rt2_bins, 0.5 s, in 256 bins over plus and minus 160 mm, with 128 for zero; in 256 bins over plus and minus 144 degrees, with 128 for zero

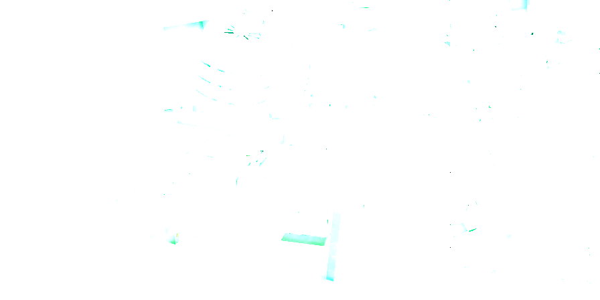R 431 -89 179, 0 0 -100, 0 -100 0, 128. L 341 329 105, 0 0 -100, -90 -45 0, 17. Base. Camera -231 837 403, 73 -58 -36, -62 -79 1

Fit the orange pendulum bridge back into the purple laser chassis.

0 128 128 128 128 128 128 0 128 128 118 128 128 128 235 128 128 128
